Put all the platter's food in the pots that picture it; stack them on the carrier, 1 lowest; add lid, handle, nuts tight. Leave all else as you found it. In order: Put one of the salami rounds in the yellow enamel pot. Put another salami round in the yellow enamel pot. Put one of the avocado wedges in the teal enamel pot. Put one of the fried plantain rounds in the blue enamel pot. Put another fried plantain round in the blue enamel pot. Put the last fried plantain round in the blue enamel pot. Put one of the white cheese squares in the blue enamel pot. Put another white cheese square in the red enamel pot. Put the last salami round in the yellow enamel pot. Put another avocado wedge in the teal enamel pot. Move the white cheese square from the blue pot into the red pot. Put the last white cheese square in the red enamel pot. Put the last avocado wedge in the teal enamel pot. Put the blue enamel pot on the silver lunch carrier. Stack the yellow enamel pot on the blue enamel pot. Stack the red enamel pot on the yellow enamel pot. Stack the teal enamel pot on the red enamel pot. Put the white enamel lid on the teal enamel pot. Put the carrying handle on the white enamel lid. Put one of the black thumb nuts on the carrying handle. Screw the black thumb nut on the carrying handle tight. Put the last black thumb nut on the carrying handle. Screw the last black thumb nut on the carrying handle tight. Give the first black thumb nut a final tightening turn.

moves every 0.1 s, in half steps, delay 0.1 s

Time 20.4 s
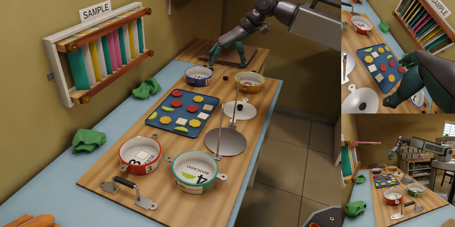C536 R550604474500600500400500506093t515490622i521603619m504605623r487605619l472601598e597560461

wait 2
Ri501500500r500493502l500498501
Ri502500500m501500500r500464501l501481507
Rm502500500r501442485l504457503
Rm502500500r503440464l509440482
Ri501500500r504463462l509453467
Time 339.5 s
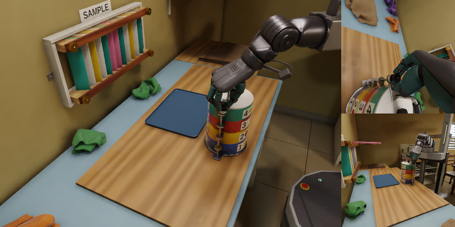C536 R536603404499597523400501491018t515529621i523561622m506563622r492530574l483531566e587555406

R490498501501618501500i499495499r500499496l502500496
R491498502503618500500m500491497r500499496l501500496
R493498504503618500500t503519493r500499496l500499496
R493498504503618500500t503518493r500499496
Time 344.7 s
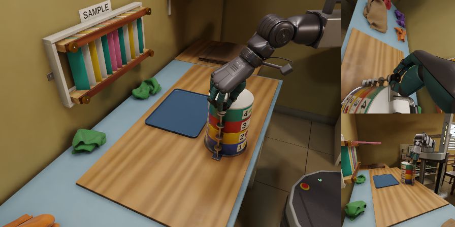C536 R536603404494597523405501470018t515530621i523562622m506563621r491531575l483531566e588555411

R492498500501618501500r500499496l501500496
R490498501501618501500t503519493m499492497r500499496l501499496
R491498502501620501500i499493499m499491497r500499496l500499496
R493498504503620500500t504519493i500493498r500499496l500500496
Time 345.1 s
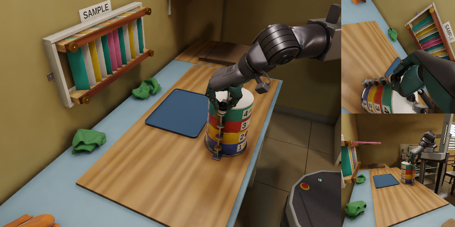C536 R536603404513597519415501553017t515531621i523562622m506564622r492529571l484530561e577555392

R493498504503618500500m500490497r500499496
R496498504501610499500t502514496i499494498m500492497
R497498503501568499500t501504499i499498500m500497499r500500501l500500501
R497498500501518499500t500499500i499500500m500500499r500501502
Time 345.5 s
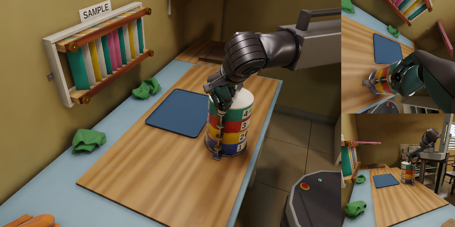C536 R535603404523597507471500596018t515531621i523563623m506565622r492528568l483531558e559555385

R500498497501458499500
R500498497499410499500t500498500i500501500m500500499
R503498497500388500500
R504498499499384501500t500496500i500502500m500502500
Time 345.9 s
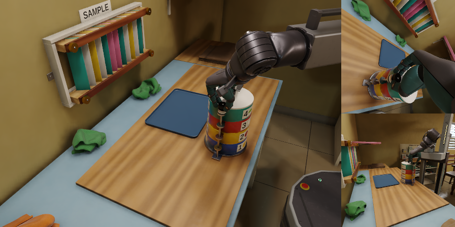C536 R535603404519597515434501575021t515530621i523564623m506567622r492529570l483531559e567555386

R506500500499384501500
R504500502499384501500i500503500r500500501l500500502
R504500502499384501500i500503500r500501504l500500506
R504498504497386503500t500501501i501500500m501500501r500502508l499502511
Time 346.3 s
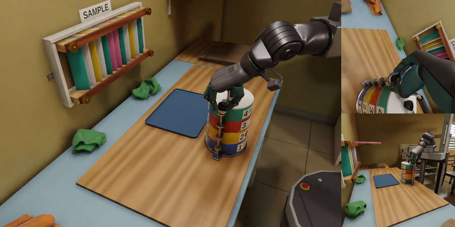C536 R536603403499597525401502488027t515526621i523568623m506569622r492530572l483531562e587555406

R504500507496386501500t500499501i501497500m501497501
R501500507496392501500
R498498504497432503500t500503500i500501500m500500499
R498500504499482501500t499510498i499499500m499498499r500499498l500500499
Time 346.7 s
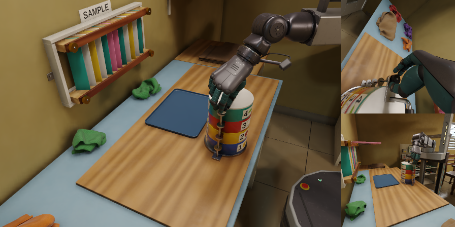C536 R536603403482597517433500426026t516524623i524565623m507566623r492531579l482532570e585555423

R497502500499542499500t500518495i499495499m499494498r500499496l501499496
R494502500499590499500t501523492i499491498m499491497r500499496
R493500498500612500500r500499496l502499496
R492498497501616501500t504522492i499493498m500493497r500499496l501499496
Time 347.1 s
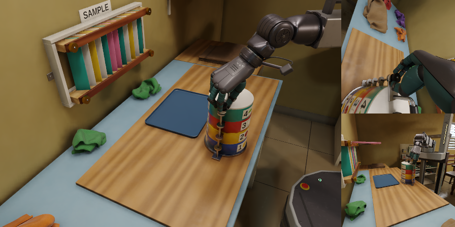C536 R536603404494597523405501470018t514529621i523562622m505563621r492530575l483531566e588555411

R490498498501618501500t504521493r500499496
R490498501501618501500r500499496l501499496
R491498502501618501500m500492497r500499496l501500496
R493498504503620500500t505519493r500499496
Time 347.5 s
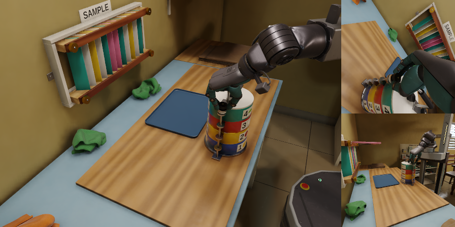C536 R536603404511597521410501543017t513530622i523562622m506563622r492529571l484530561e582555396

R493498504503620500500t505518494i499494499r500499496l500500498
R496498504503610500500t504516494r500499496l500500498
R497498503501570499500t504515495m500492497r500500496
Rt503512496i499494498m500493498
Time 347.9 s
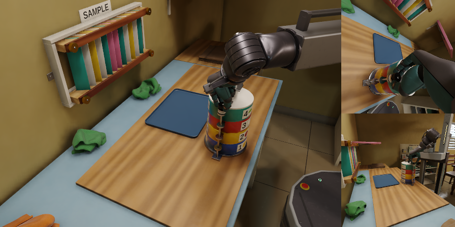C536 R535603404523597506472500596017t514532621i523563623m506565622r492528566l483530557e558555385

Rt503510497m500494498
Rt503509498i499495499r500501498
Rt502506498i500496499r500500498
Rt500502499i500498500m500498499r500500499
R499498501500492500500t499500500i500500499m500501500r500500501
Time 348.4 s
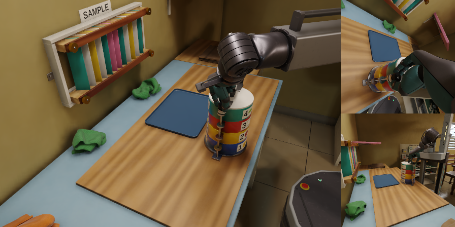C536 R535603404524597506473500596019t515531622i524564623m506566623r492528565l483531557e558555385

R499498499500452500500t500499500i500501500
R501498499500410500500
R504498499500390500500t500499500i500501500m500501500
R504498499499384501500t499497500i500503500m500502500
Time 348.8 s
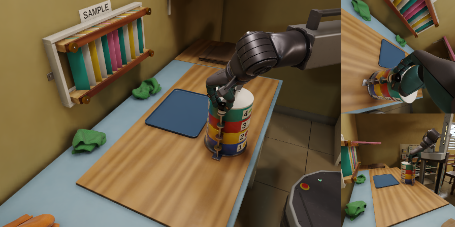C536 R535603404518597518427501568022t515529622i524565623m506568623r492528566l483531557e572555388

R506500500499384501500i500502500m500502500r500500499
R505500503499384501500t500497500m500501500r500500501l500500501
R504500502497384503500i500501500r499500503l499501504
R503498503497386503500t501502500m500498500r499503512l499502514
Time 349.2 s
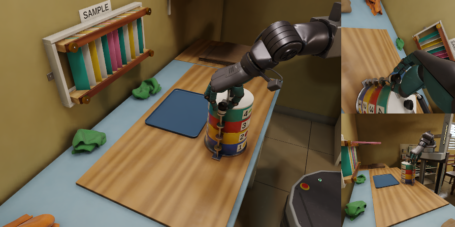C536 R536603403498597525401501488027t514526622i524567623m506569623r492528567l483531558e587555406

R503500506497386500500t501505500i500498500m500495500
R503500506497392500500t500502500m500495500
R500498506497430503500t499499500
R496500504496482501500t498501500i500500501m500499500l500500501
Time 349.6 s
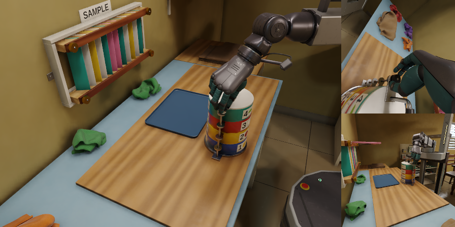C536 R536603403482597517433501426024t517526622i524566623m506564623r492532579l482532570e586555422

R494502503497542500500t499508498i499500500m500498499r500499498l500500499
R494502503499590499500t499516496i499496499m500494498r500499496l501499497
R494502500500612500500t501522492i499492497m499491496r500499496l502499496
R493500498501616501500r500499496l502499496
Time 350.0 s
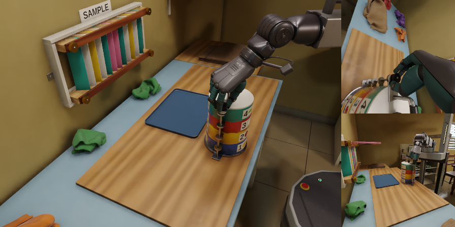C536 R536603404494597523405501470018t515530622i523563622m506563622r492531576l483531568e588555411

R492500500501618501500t503520493i500494499m499489496r500499496l502499496
R491498502501618501500r500499496l501499496
R491498502501618501500m500488495r500499496l501499496
R493498504503618500500t502518493m500488495r500499496l501500497
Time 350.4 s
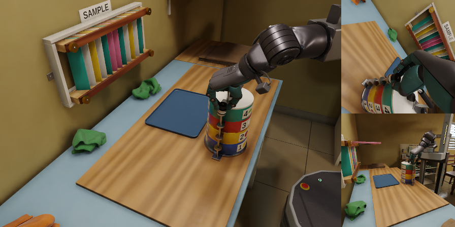C536 R536603404513597519415501553016t515531621i524562622m505564623r492529572l484530562e578555392

R494498505501618499500t502514495i499496499m500491497r500499496l500500497
R496498504501610499500t501510497i499498499m500494498l500500499
R497498503501568499500t500503499i500499500m500498499r500500501l500500501
R499498501501518499500t500499500i500499500m500499500
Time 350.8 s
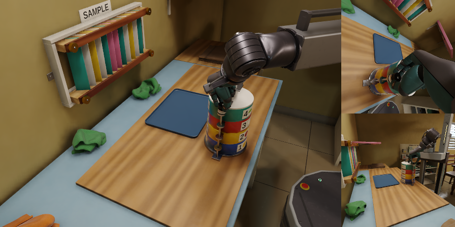C536 R535603404522597507471500596018t515532621i523564622m506566623r492529569l484530560e559555385

R501498499500458497500i500499500m500499499
R501500499500410497500t500499500i500500499m500499499
R504500499500388500500t500498500i500501500m500500499
R504498499499384501500t500496500i500503500m500502500
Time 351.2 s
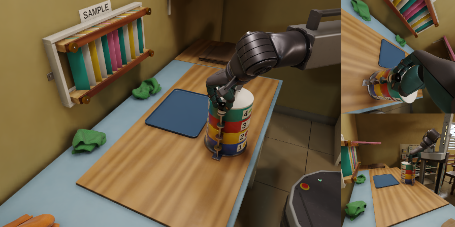C536 R535603404517597518426501568021t516530622i524564622m505567623r492529571l484530561e573555389

R506498500499384501500t499496500m500503500
R504500502499384501500i500501500
R504500502499384501500i500501500r500501503l500500503
R504500504499384501500t500502501m501498500r499503507l498503510
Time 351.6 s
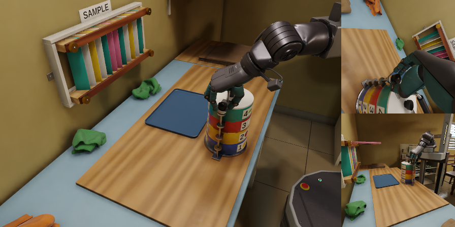C536 R536603403498597525401501488027t515526622i524567623m505569623r492529572l484530562e587555406

R504500504497384500500t500505501i500498501m501495500
R503500506496392501500t500505500l499502506
R498500507497432503500t499502499i500499500m500499500r500500501
R495500507497480503500t499506498i500499499m500499499r500499499l501500500
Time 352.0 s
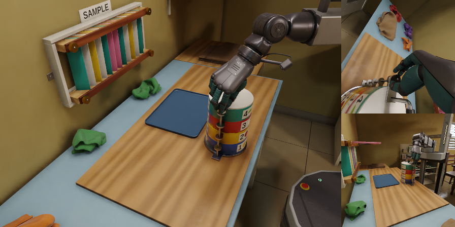C536 R536603403482597517432501426022t517528622i524565623m506565623r491532578l482532570e586555422

R494502503499540499500t499511496i499497499m500496498r500499496l501499497
R494502500499590499500t499516494i499495498m500494497r500499496l502499496
R493502498500612500500t500520493i499493498m499492497r500499496l502499496
R492500500501618501500t502519493r500499496l502500496
